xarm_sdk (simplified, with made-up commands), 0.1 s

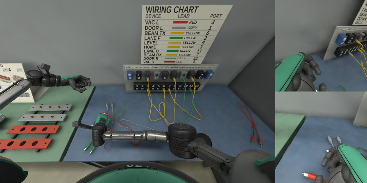R 349 259 34, 10 53 -84, 98 -19 0, 11, tips 17 28 106, 17 66 108, 7 43 74, -10 40 66, -22 39 60. L 482 289 217, -22 -73 -65, -97 24 5, 11, tips 17 -28 106, 17 -66 108, 6 -43 74, -10 -40 66, -22 -39 60. Base. Head 0 45. Camera 89 -1 595, 70 0 -72, 0 -100 0
right.set_servo_cartesian([349.5, 259.5, 33.6, 179.8, -32.7, 79.3])
right.set_gripper_position(99)
right.move_thumb(17.5, 28.4, 106.1)
right.move_index(17.3, 65.6, 108.2)
right.move_middle(6.5, 43.5, 73.9)
right.move_ring(-9.9, 40.1, 65.9)
right.move_little(-21.6, 39.0, 59.7)
left.set_servo_cartesian([481.9, 289.3, 216.6, 175.4, -49.5, -100.4])
left.set_gripper_position(98)
left.move_thumb(17.2, -28.5, 106.4)
left.move_index(17.4, -65.7, 107.6)
left.move_middle(6.4, -43.4, 74.1)
left.move_ring(-9.9, -40.2, 66.0)
left.move_little(-21.8, -39.1, 59.5)
base.move(0.0, 0.0, 0.0)
head.move(-0.1, 44.9)

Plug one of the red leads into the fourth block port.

right.set_servo_cartesian([349.5, 280.4, 18.0, 179.7, -32.7, 79.3])
right.set_gripper_position(100)
right.move_thumb(17.4, 28.2, 106.1)
right.move_index(17.2, 65.5, 108.1)
right.move_middle(6.5, 43.5, 74.0)
right.move_ring(-9.9, 40.2, 66.0)
right.move_little(-21.3, 39.3, 59.2)
left.set_servo_cartesian([481.7, 289.9, 216.5, 175.4, -49.6, -100.4])
left.set_gripper_position(101)
left.move_thumb(17.4, -27.9, 106.4)
left.move_index(17.2, -65.8, 107.6)
left.move_middle(6.4, -43.5, 74.2)
left.move_ring(-9.9, -40.1, 66.0)
left.move_little(-21.6, -39.1, 59.7)
head.move(-0.1, 44.8)
